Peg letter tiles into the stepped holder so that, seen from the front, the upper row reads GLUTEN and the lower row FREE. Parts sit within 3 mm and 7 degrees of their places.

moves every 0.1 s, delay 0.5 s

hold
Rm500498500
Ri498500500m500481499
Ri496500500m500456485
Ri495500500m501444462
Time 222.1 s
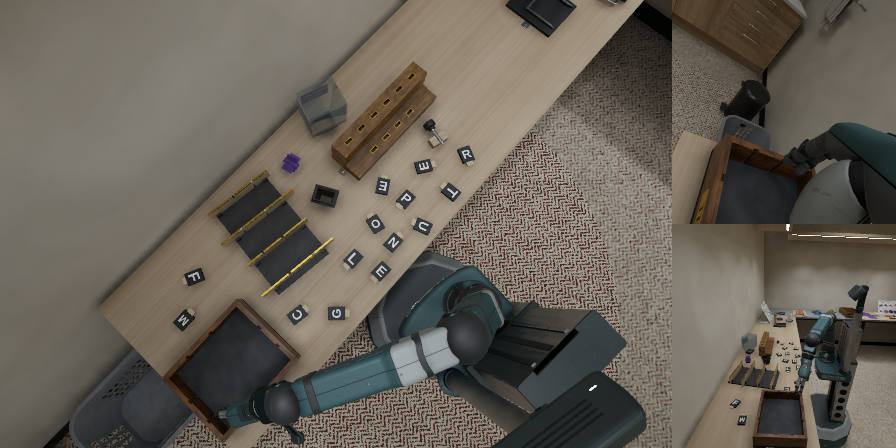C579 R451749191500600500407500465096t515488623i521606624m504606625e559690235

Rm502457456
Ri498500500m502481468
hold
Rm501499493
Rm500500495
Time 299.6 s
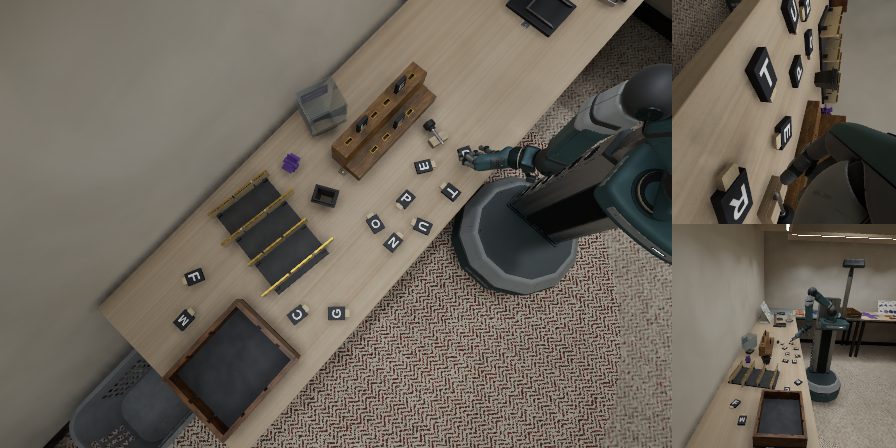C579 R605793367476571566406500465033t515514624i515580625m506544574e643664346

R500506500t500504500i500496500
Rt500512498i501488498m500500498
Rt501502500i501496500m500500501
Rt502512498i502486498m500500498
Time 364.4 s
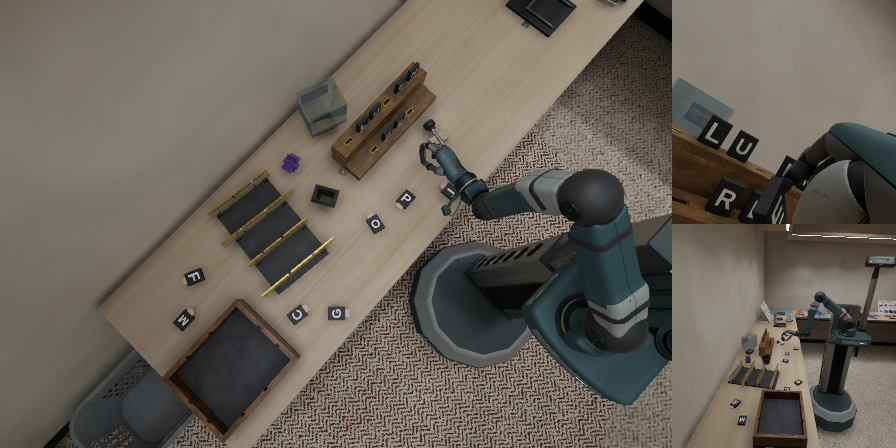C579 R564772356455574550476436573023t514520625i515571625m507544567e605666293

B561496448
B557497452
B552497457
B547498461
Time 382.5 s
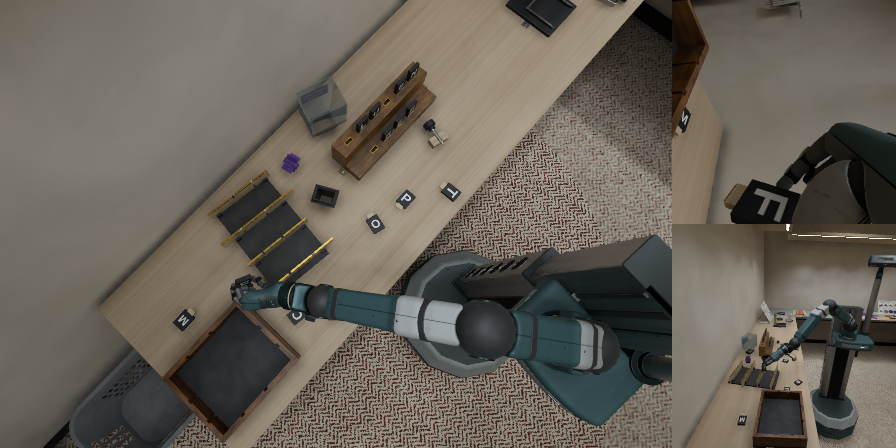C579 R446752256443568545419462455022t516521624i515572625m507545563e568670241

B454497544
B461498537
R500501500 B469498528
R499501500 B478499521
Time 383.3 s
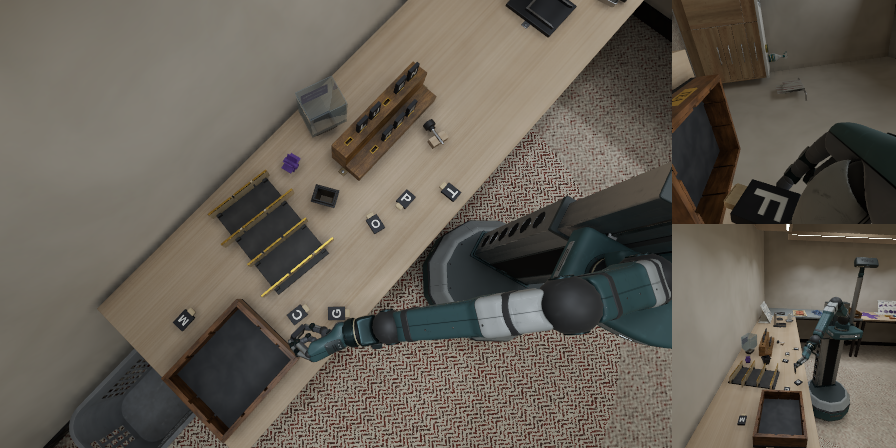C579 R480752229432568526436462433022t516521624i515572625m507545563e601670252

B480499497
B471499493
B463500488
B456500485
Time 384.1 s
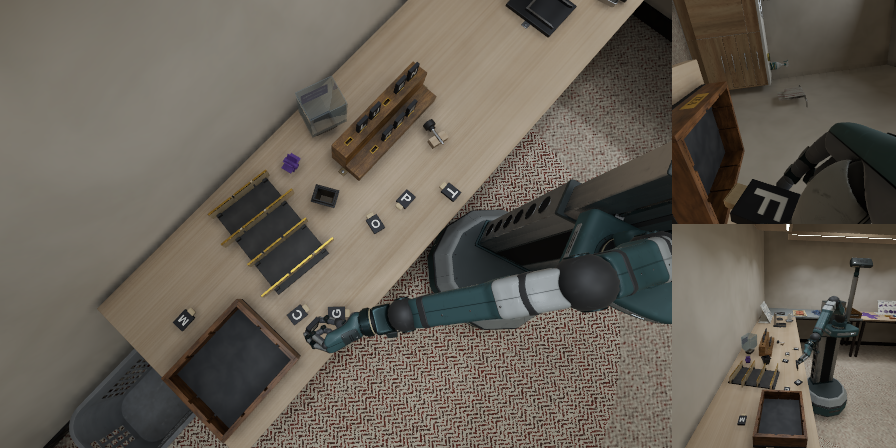C579 R488752240431568525437462432022t516521624i515572625m507545563e609670265

B432502482
B430502483
B430502485
B431502485
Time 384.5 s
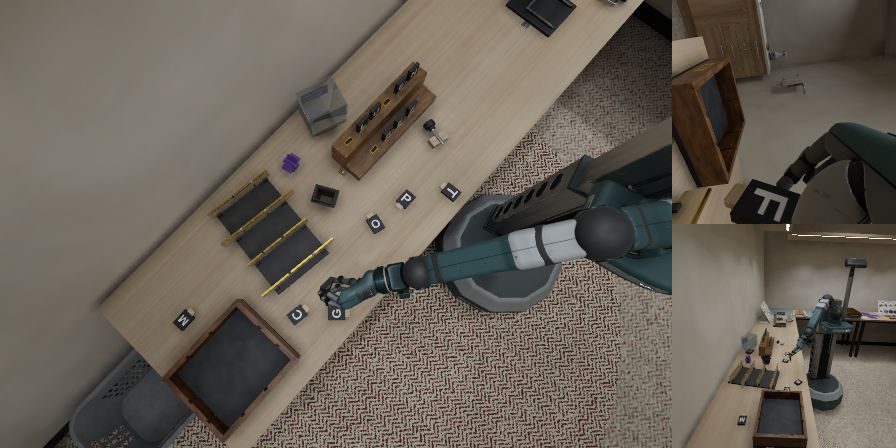C579 R498752268432568527435462434022t516521624i515572625m507545563e619670289

B433502486
B436502487
B439502489
B444501491
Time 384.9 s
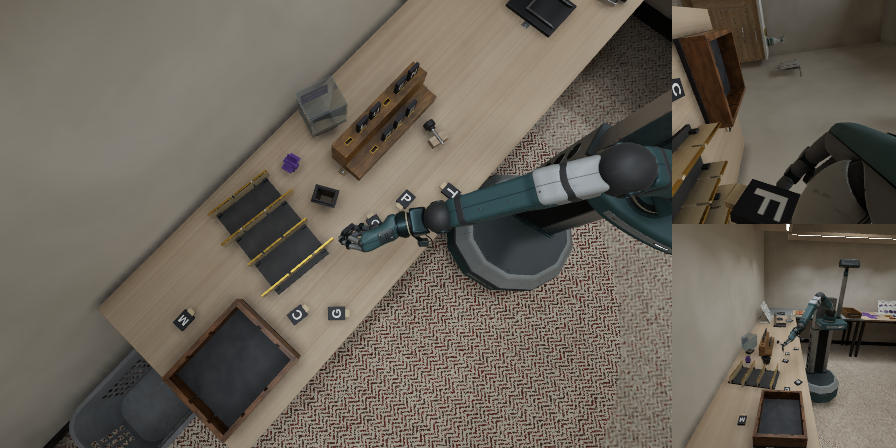C579 R512752304434568531432462437022t516521624i515572625m507545563e634670318

B450501493
B457501492
B464501493
B472501496
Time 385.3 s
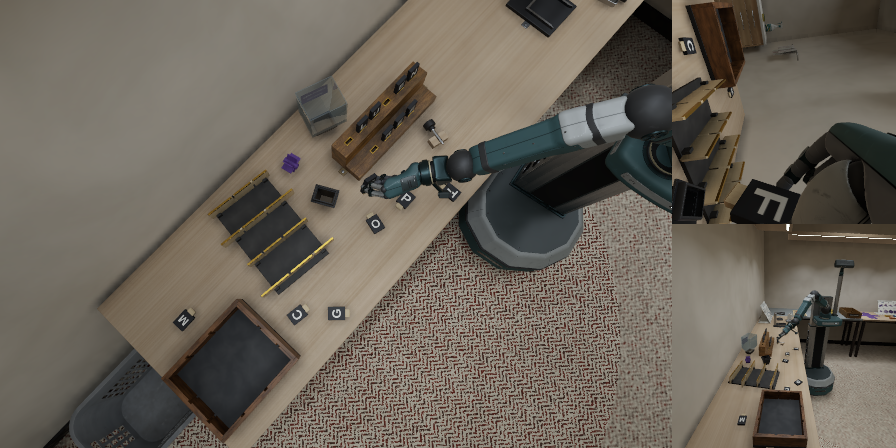C579 R526752336435568533429462441022t516521624i515572625m507545563e649670345

B481501498
B490501500
hold
hold
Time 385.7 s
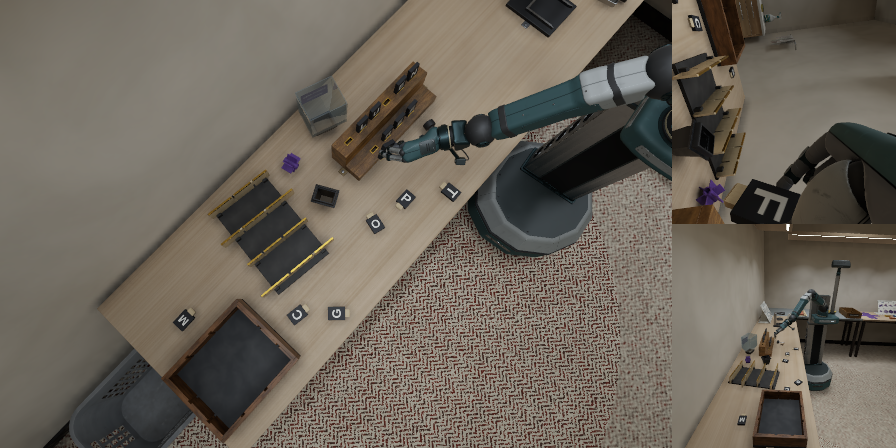C579 R537752357436568535428462442022t516521624i515572625m507545563e660670363

hold
hold
R499505501502499499500 B500500500
R498512501505498498500
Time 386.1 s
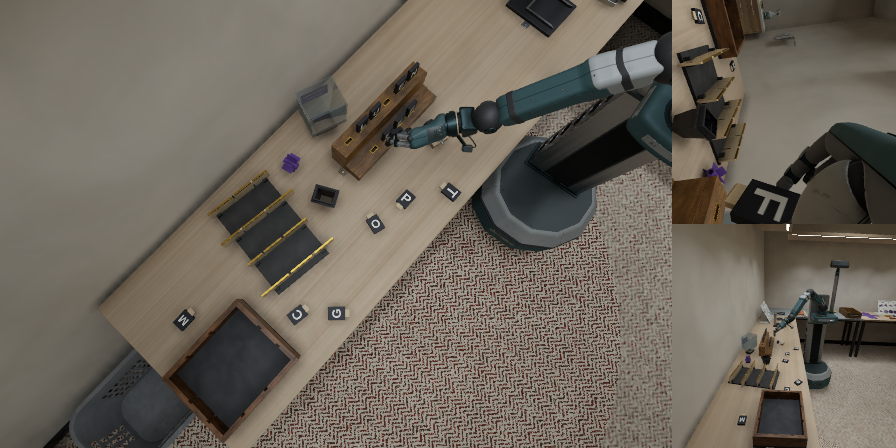C579 R541752362436568535428462443022t516521624i515572625m507545563e663670368

R495521502510497496500
R493528504514495495500
R491536505517494493500
R490540506518493492500
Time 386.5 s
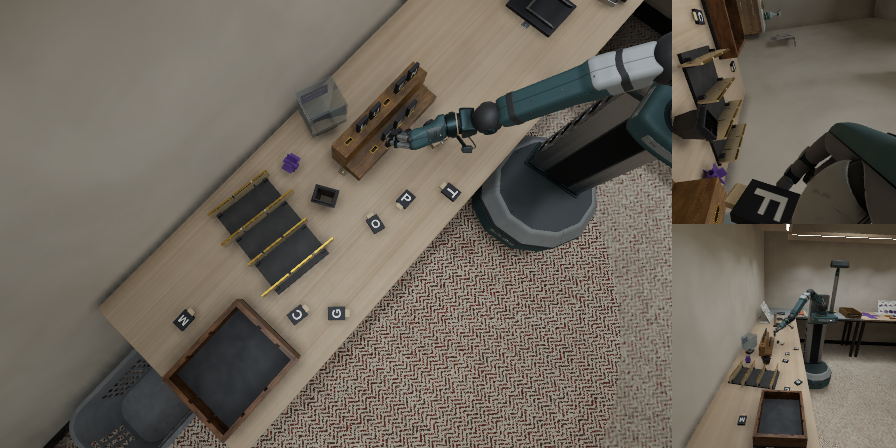C579 R540753362436568536428463442022t516521624i515572625m507545563e663671368

R489537507515494492500t500507499
R489531508511495494500t500509498i501491498
R490523508506498496500t500511498i501490498
R492516507503500498500t500512498i501488498
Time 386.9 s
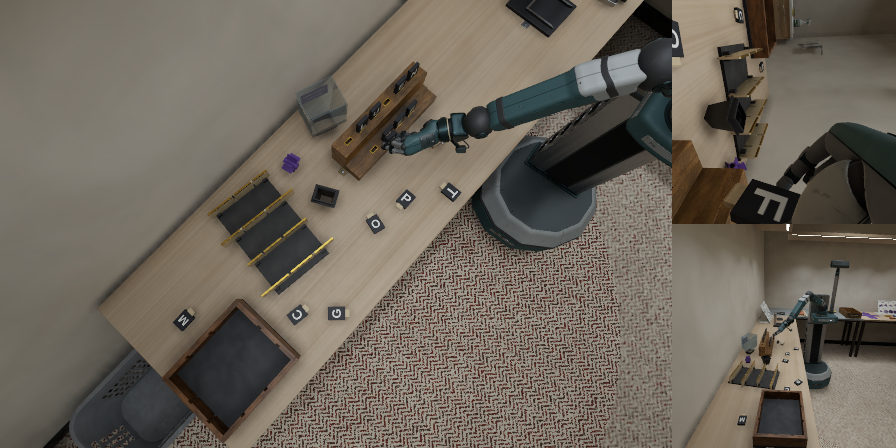C579 R537765364439565544430481431022t516521624i515572625m507545563e658679367

R494509505t500507499i501493499m500500499
R496505503t500506499
Ri501494499
R500500500m500500501
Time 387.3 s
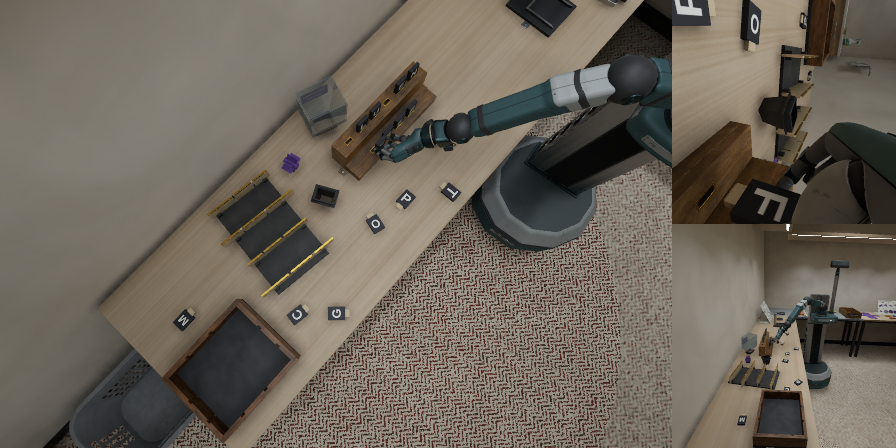C579 R533779368441563551434500425022t516521624i515572625m507545563e653692368

hold
hold
R500500500
R500501500500500501500
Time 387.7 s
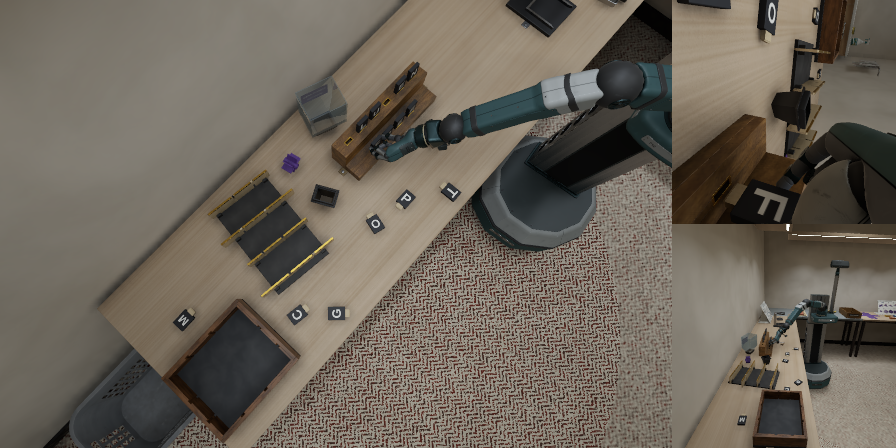C579 R531782369442562552434501425022t516521624i515572625m507545563e652696369

R500503500
R500504499499500501500
R500505499m500500501
R500507500
R500508500
R501509500
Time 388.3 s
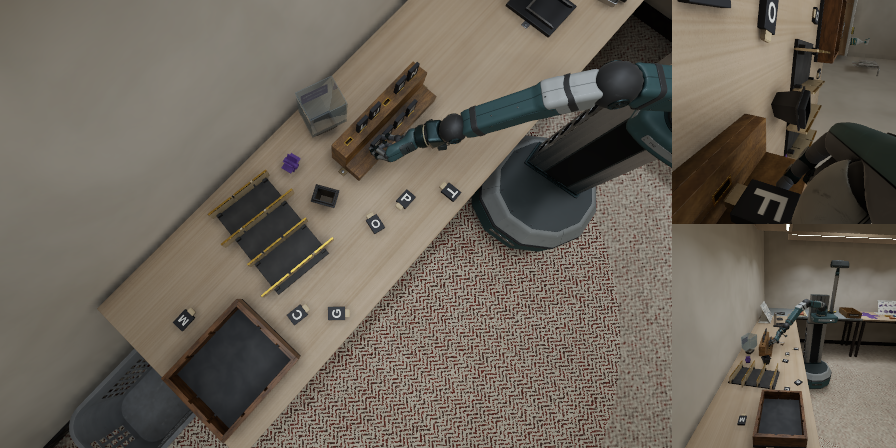C579 R531782369441562552434501425022t516521624i515572625m507545564e652697369

R500507500
R500504500
R500502500
hold
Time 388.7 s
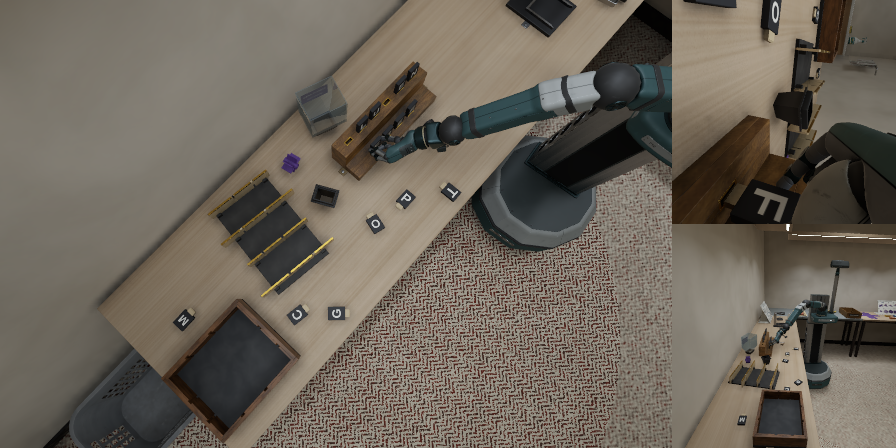C579 R531784369441562552434500425022t516521624i515572625m507545564e651699369

hold
R500500500500500500500t500504499i500495499
Rt500501500i500498500
Rt500499500i500501500
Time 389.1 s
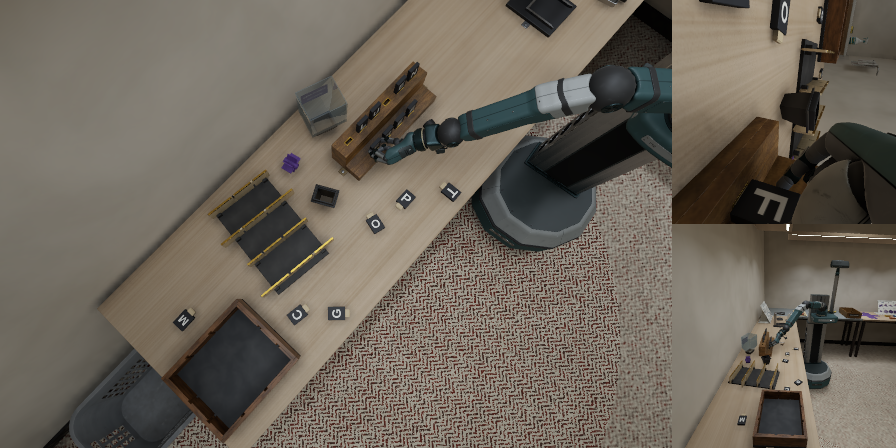C579 R531787369441562552434500425022t516521624i515572625m507545565e651700369

Rt500497500i500504500
R501499500t500495500i500505500
R502498499t500496500
R504494496t500498500i500503500m500500502
R508489494500499500500
R516485496
R523483500t500495500i500505500m500499504
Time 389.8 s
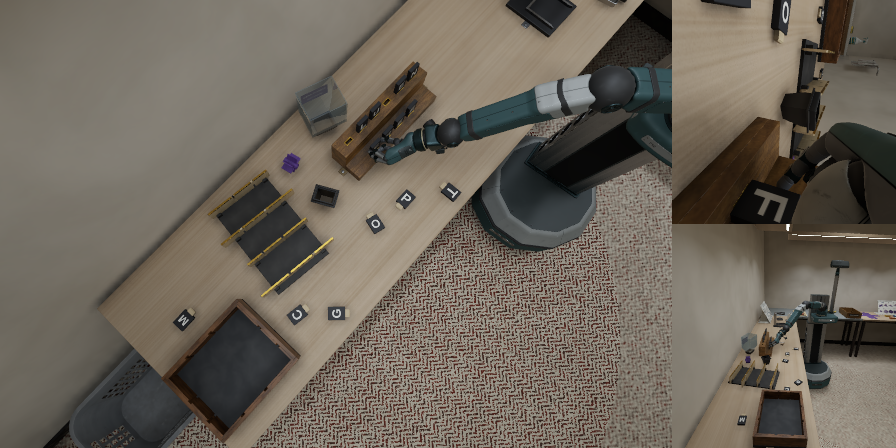C579 R531787369441562552434500425026t516519624i515574626m507545565e651700369

R532483509499502499500t499493500i500506500m500499505
R539484519498504498500m500500505
R545486526498505498500m500500504
R548488528498505498500t500499500m500500503
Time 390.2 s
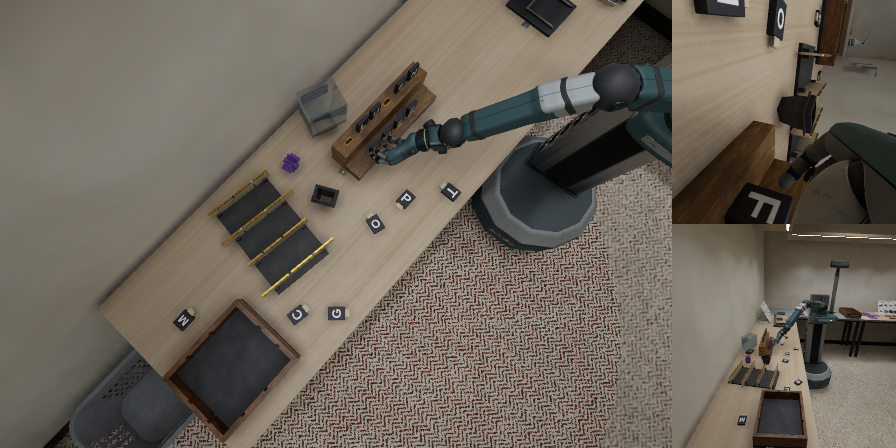C579 R534784367440562551435500424030t516516624i515578626m507545566e653693368

R546490527499505498500
R540491523499505498500
R528494517499504498500
R517496511
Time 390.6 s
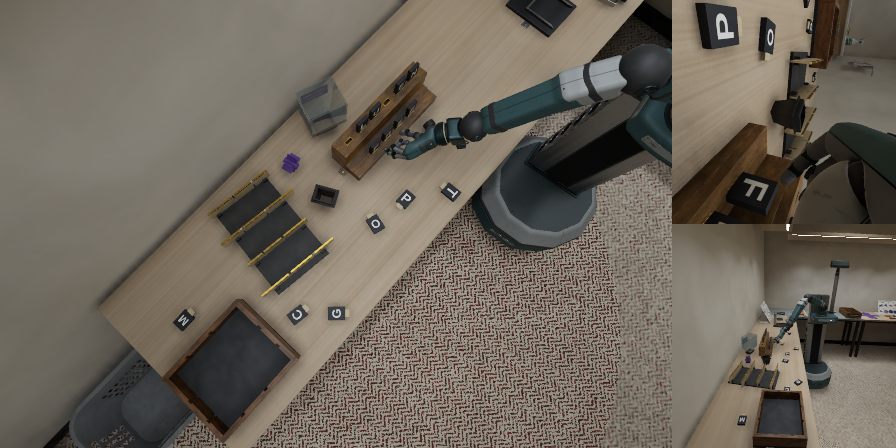C579 R548777372443563552432499427039t515510624i515584626m507544571e659676371

R508498506
R503500503
hold
hold
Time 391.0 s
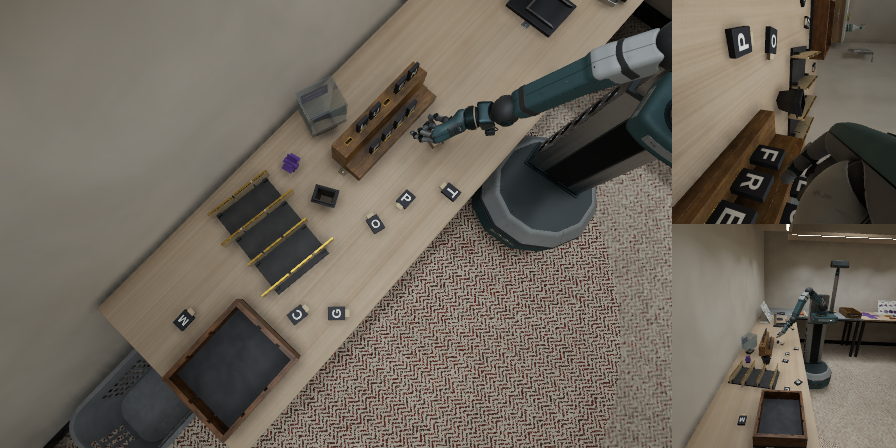C579 R567772382448566554427499431039t515509624i515584626m507544574e667664374

hold
hold
B504500504
B516500515
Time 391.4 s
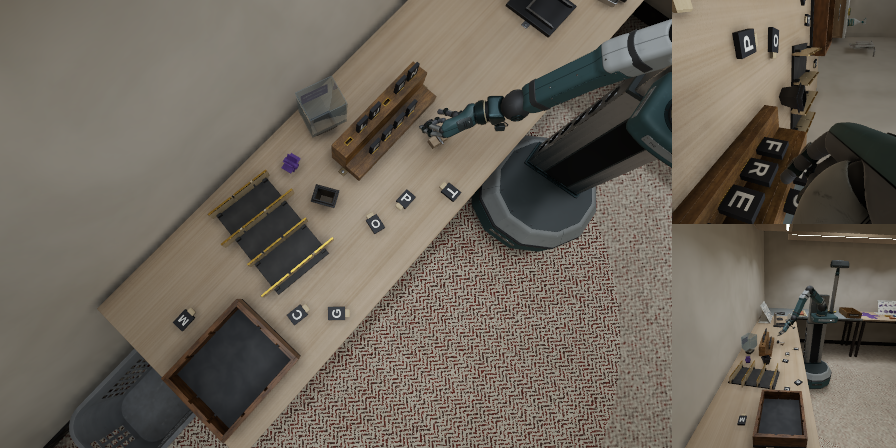C579 R570772384449566555426500432039t515509624i515584626m507544574e668663375

B531501531
R498501496 B544502544
B552502550
B552502549
B546502545
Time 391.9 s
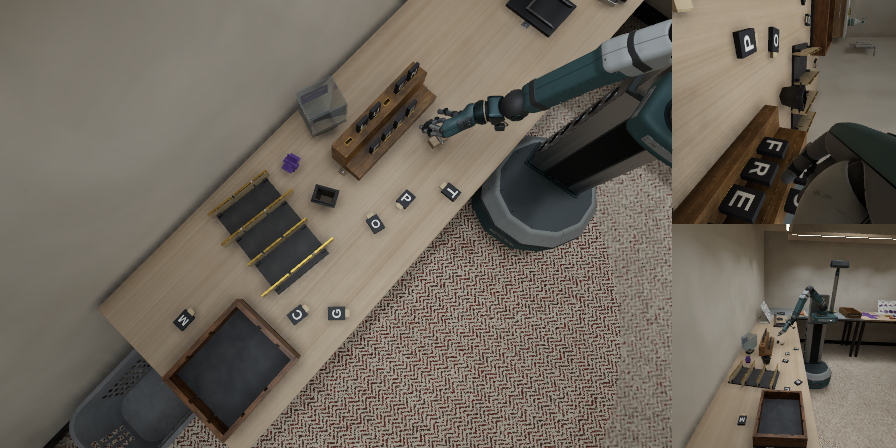C579 R570772382448566554427499432039t515509624i515584626m507544574e667663371

B535501535
B520500518
R501499502
R501499503
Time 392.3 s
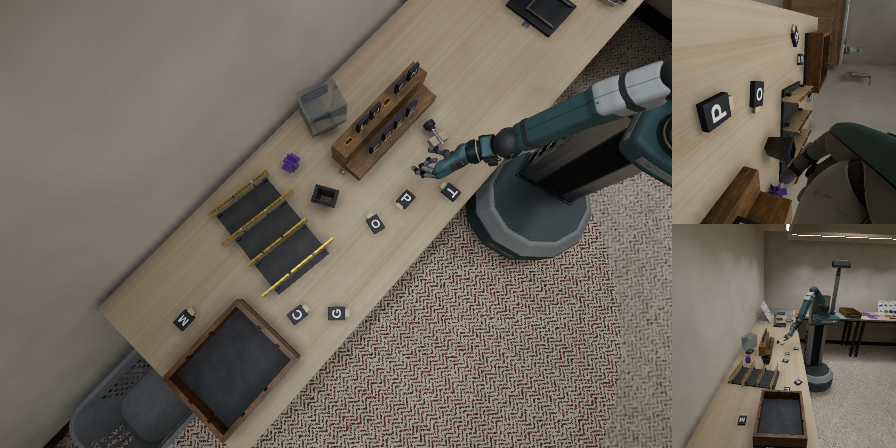C579 R561772342442566547437500422039t515509624i515584626m507544574e658663343

hold
hold
hold
hold
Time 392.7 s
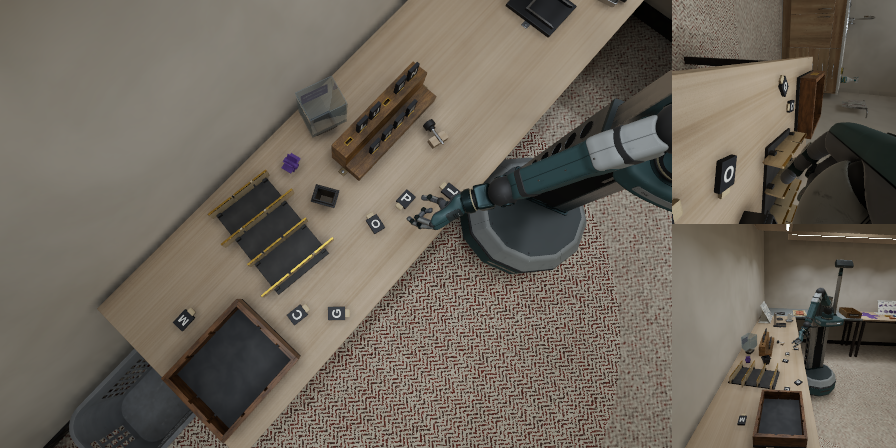C579 R558772315438566542444500417039t515509624i515584626m507544574e655663329

hold
hold
R505502502
R510505506500501500500
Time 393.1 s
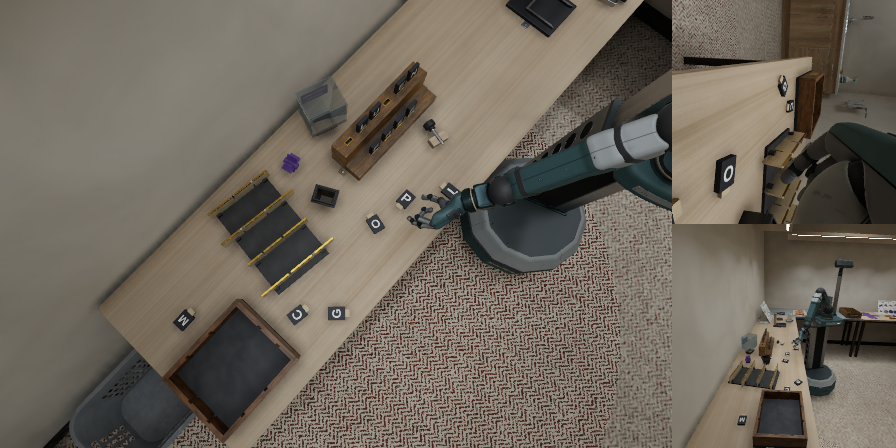C579 R558772316438566542444500417039t515509624i515584626m507544574e655663329

R518510510499502500500
R527514514499502499500
R536518518500503499500
R541521520500503499500
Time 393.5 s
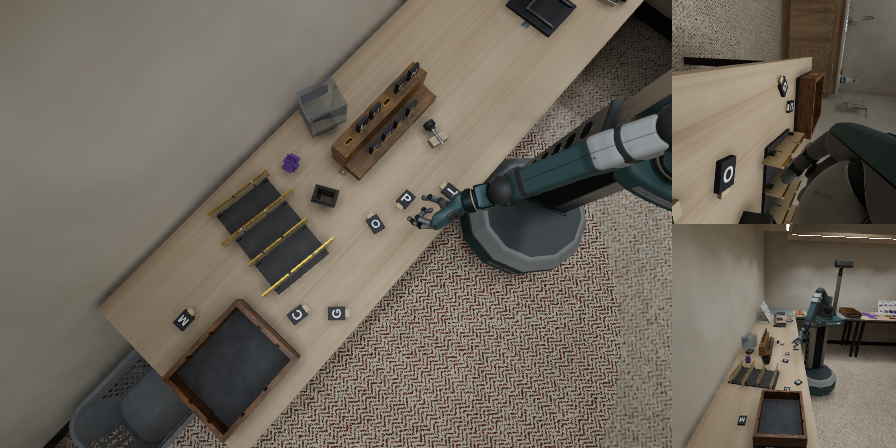C579 R558772316438566542444500417039t515509624i515584626m507544574e655663329

R544523521499503498500
R543522520499504498500
R538520517
R531516514500502499500
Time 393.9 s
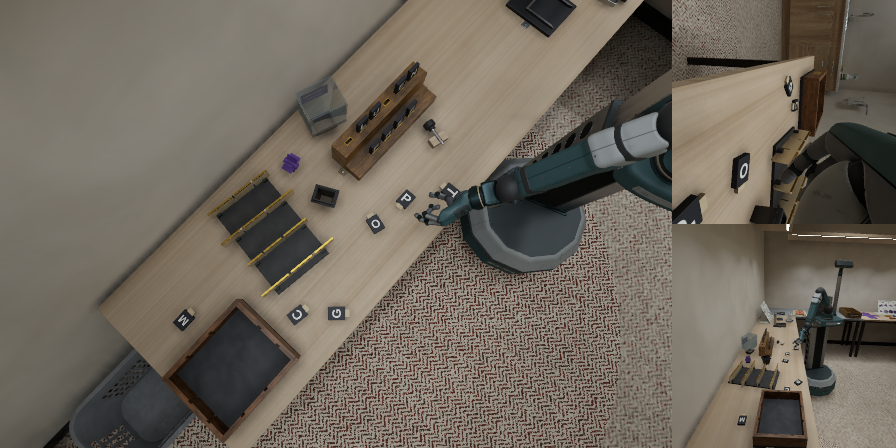C579 R568777321439567543442499419039t515509624i515584626m507544574e656661331

R522511510500502499500
R514507506
R507504503500501499500
hold
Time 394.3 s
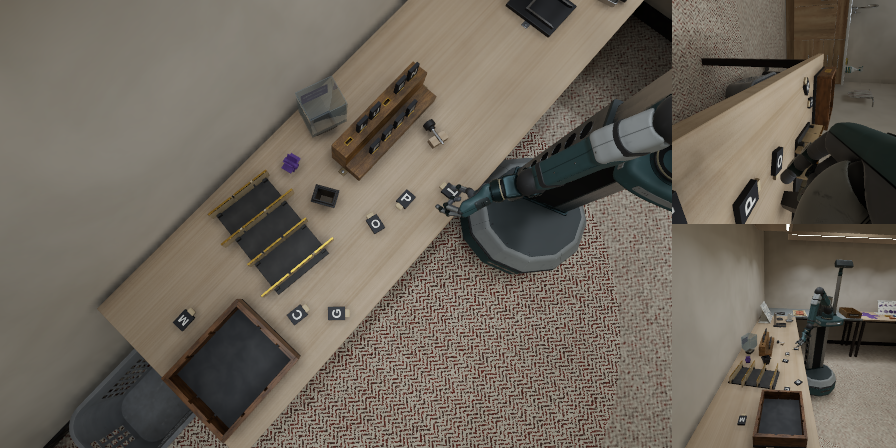C579 R587786330443568545438499422039t515509624i515584626m507544574e655663333

hold
hold
R498505501t500503500i500498500
R496510503500501500500t501509500i501492500m500500499
